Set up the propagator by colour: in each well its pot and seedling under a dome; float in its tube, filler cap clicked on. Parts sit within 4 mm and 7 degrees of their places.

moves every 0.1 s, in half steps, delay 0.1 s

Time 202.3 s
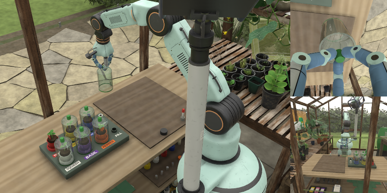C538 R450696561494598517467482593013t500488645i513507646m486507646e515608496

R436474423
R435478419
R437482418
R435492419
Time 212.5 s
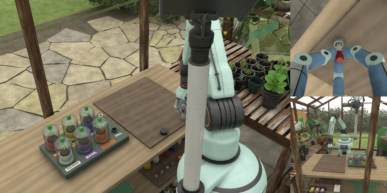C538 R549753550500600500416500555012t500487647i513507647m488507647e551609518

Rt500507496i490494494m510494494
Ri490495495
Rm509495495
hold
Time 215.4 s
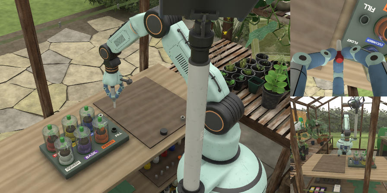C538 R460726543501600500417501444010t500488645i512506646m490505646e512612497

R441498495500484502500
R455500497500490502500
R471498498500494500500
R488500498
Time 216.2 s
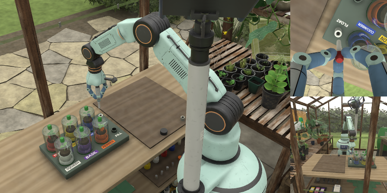C538 R444726541500600500426500433010t500488645i512506646m490505646e504619497

R505530503
R502540502
R502544500
R500546500
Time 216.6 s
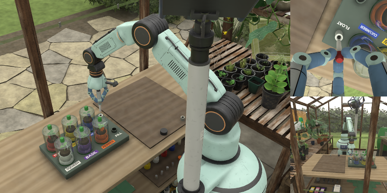C538 R445732542500600500426500433010t500488645i512506646m490505646e503621499

R500550500
R500544500
R500538500
R500528500
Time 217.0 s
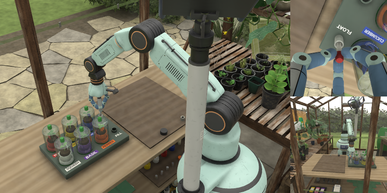C538 R445742542500600500426500433010t500488645i512506646m490505646e500627501

R500520500
R500510500
hold
Rt500507497i492495496m510496495
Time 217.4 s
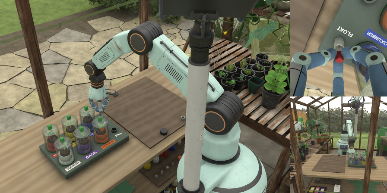C538 R445746542500600500426500433010t500488645i512506646m490505646e499629501

hold
Rt500505498i494496497m507497496
Rt500501499i498499499m502498499
Rt500499500i501501500m499500500
Rt500497500i502502500m497501500
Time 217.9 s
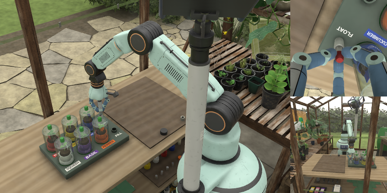C538 R445746542500600500426500433011t500487646i513507646m489506646e499629501

Rt500496500i503502500m496502500
hold
Rt500497500i501501500m497502500
Ri501501500
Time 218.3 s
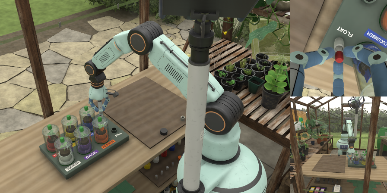C538 R445746542500600500426500433018t500483646i516509646m486508646e499629501

Rt500498501m498502501
hold
hold
Rt500499500
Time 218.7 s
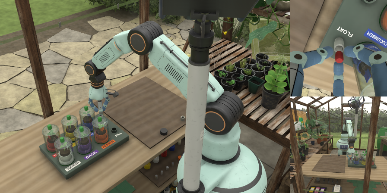C538 R445746542500600500426500433022t500481647i517509646m484509647e499629501

R500496500t500493500i506504500m494504500
R500478500t500487500i511506500m489506500
R504458499t500489500
R514440498
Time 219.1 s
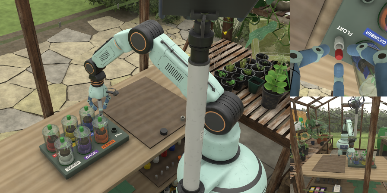C538 R445743542500600500426500433039t500472647i523513646m477513647e500628501

R533438493500498500500
R565462488498496500500
R590492482498492500500
R600514481498490500500
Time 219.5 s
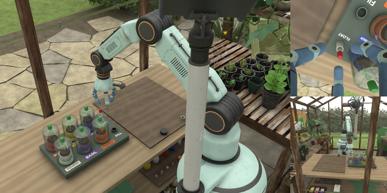C538 R456733540499600500427499431047t500468647i527515646m473516647e507617498

R602522481496490501500
R600526481496490501500
R600528481496490499500
R600530481496488499500
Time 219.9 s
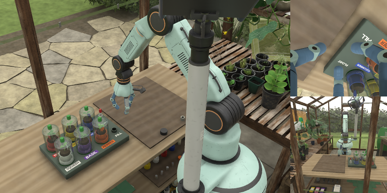C538 R478738535498600497433497426047t500468647i527515646m473516647e517609498

R599534483496488499500
R597536483496490501500
R594538482496490501500
R594538482498490498500
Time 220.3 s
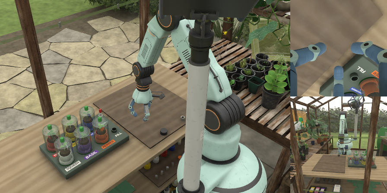C538 R499745531498600494439494421047t500468647i528515646m473516647e524606501

R588534483498492498500
R573528485498494498500
R561524489500494498500
R547518491500496500500
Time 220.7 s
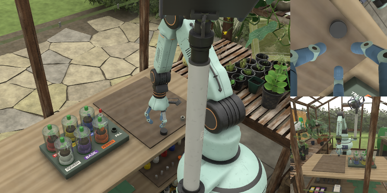C538 R517753527499600493444493417047t500468647i528515646m473516647e530608507

R533514493
R517508495
hold
hold
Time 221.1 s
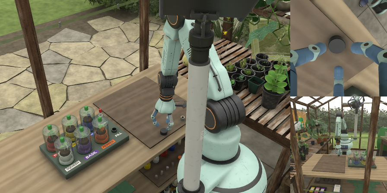C538 R523755526499600492445493417047t500468647i528515646m473516647e532609510

R498502500
R498510502
R500520502
R500530502
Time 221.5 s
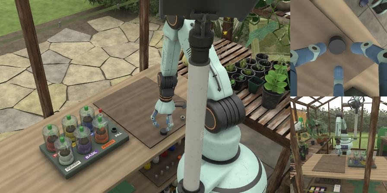C538 R523757526499600492445493417047t500468647i528515646m473516647e532610511

R500538500
R500536500
R500526500
hold
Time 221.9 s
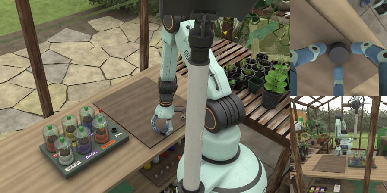C538 R523764526499600492445493417047t500468647i528515646m473516647e529616516

R500502500500500498500
hold
R500500500500500500500
hold
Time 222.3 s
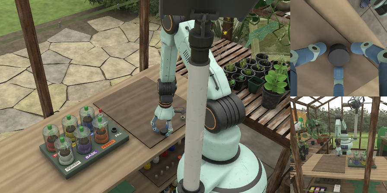C538 R523765526500600492445493417047t500468647i528515646m473516647e529617517

hold
Rt500505500i496498500m505497500
hold
Rt500505500
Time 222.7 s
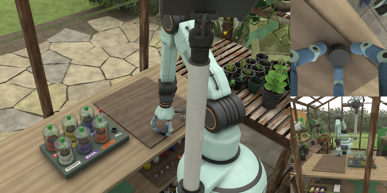C538 R523765526500600492445493417043t500471647i526515646m475514647e529617517

Rt500505500i496498500m505497500
Rt500505500i496498500m505497500
Rt500505500m505497500
Rt500505498i494497498m507496497
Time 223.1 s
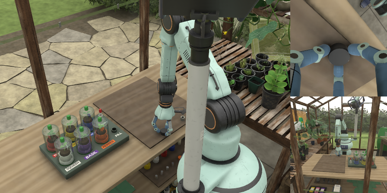C538 R523765526500600492445493417034t500476647i523513647m479512647e529617517

Rt500514493i482490491m519489489
Rt500523487i471483481m530483479
Rt500525486i468482479m531482478
hold
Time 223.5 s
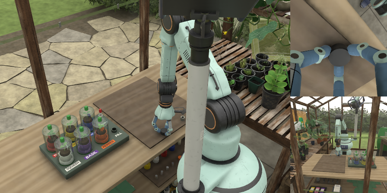C538 R523765526500600492445493417030t500478646i522512646m481511646e529617517

hold
R498482500
R494464499
R471458498500502500500
R445460498500508500500
